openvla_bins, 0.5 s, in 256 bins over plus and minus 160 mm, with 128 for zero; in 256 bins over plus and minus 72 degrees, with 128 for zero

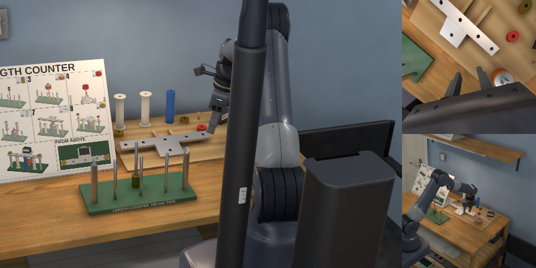R 33 -23 1880, -25 86 45, 19 -41 89, 38. Base. Camera 1805, 6 -89 -46

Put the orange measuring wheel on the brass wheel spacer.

183 112 178 121 171 131 87 128 128 128
